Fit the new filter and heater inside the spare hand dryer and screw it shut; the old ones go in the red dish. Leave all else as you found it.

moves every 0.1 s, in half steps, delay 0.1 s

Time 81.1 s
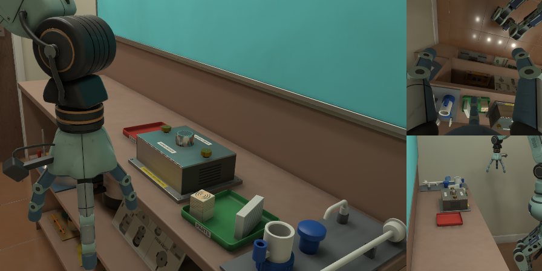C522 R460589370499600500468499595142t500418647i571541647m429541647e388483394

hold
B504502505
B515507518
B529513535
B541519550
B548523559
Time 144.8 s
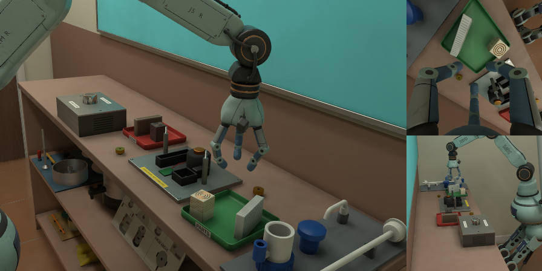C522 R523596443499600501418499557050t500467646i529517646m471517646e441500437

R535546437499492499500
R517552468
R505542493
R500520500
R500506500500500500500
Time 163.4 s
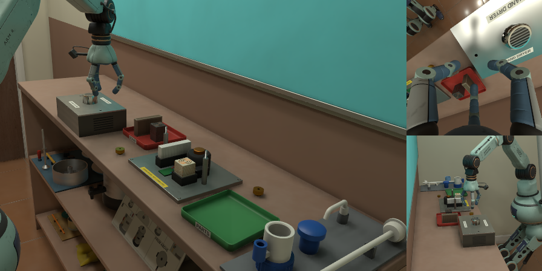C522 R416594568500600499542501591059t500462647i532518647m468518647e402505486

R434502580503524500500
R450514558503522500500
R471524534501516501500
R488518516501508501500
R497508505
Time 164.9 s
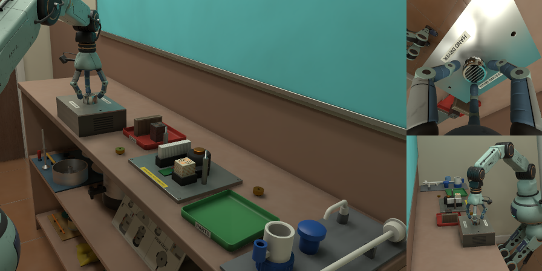C522 R401605586500600500562500579059t500462647i532518647m468518647e394522501

R500516500
R500504500
hold
R500500500t500506500i495497500m505497500
Rt500512500i490494500m510494500
Rt500506500i496498500m504498500
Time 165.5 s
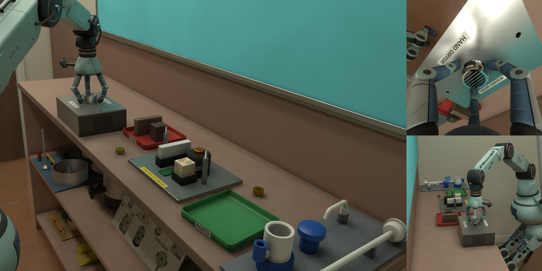C522 R401608586500600500561500579054t500465647i530517647m470517647e395523502

Rt500507498i490495497m510495497
Rt500515494i479488490m522488490
Rt500524488i468482481m532482481
R500496500t500524489i468482481m533481481
R500478500t500524489m532482481
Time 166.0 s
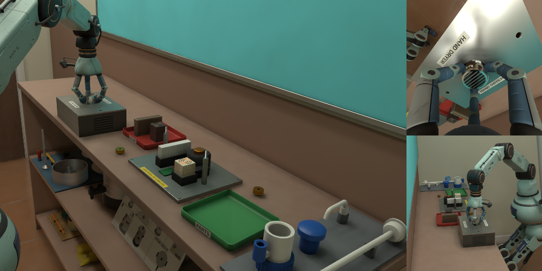C522 R401608586500600500561500579043t500471646i526515646m474515646e395523502

R500454500
R499424499t500523489
R502400496
R511390488
R521394476
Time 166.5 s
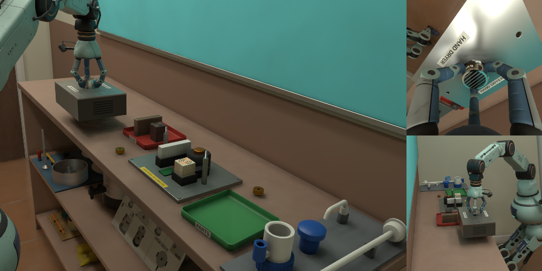C522 R401591586500600500561500579043t500472645i526515646m474515646e394519500

R542414457
R559434440
R572460428
R575482422
R578494420
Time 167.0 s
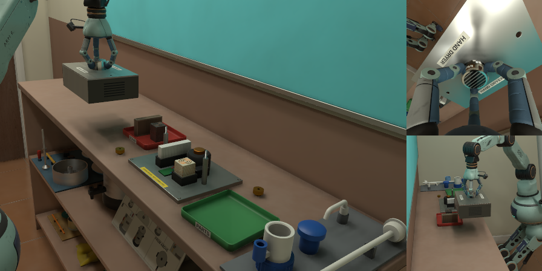C522 R416574572500600500561500579043t500472645i526515646m474515646e399506488

R580496421
R580496421
R578496420
R577496421
R577496421
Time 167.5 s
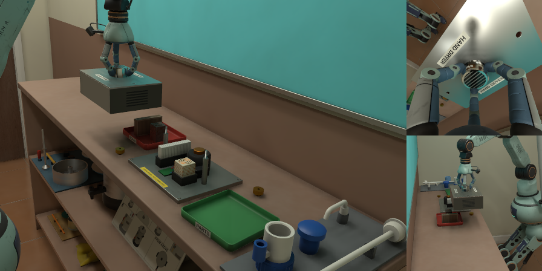C522 R437574550499600500561500579043t500472645i526515646m474515646e406494471

R580496421
R580496421499498499500
R578496422
R577496421
R578496420
